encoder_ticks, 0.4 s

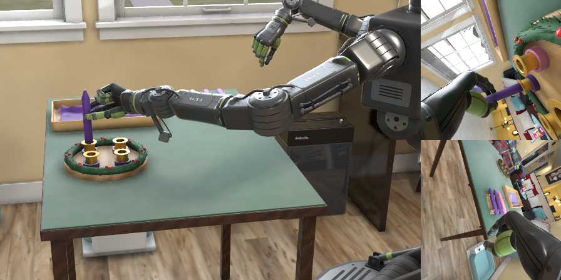R joints 70 28 -48 58 88 -82 -75, 622 -177 100, 24 1 -97, -1 100 0, 5, tips 15 32 124, 16 61 125, 6 44 74, -10 40 66, -22 39 60. L joints 40 70 -43 74 13 -10 -14, 624 615 126, 63 73 -26, -77 64 -6, 15, tips 15 -32 124, 23 -62 125, 6 -63 125, -10 -43 56, -22 -41 51. Torso joints 306. Base. Camera -649 1692 720, 58 -72 -38, -78 -63 1
2849,2372,1506,2711,3055,1113,1198,5,15,32,124,16,61,125,6,44,74,-10,40,66,-22,39,60,2508,2841,1555,2885,2191,1930,1893,15,15,-32,124,23,-62,125,6,-63,125,-10,-43,56,-22,-41,51,306,0,0,2048

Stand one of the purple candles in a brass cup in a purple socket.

2849,2372,1506,2712,3055,1113,1199,5,15,33,124,15,61,125,6,44,74,-10,40,66,-21,39,60,2494,2834,1570,2880,2179,1934,1896,0,18,-55,115,22,-51,121,5,-51,120,-10,-43,56,-22,-42,50,306,0,0,2048
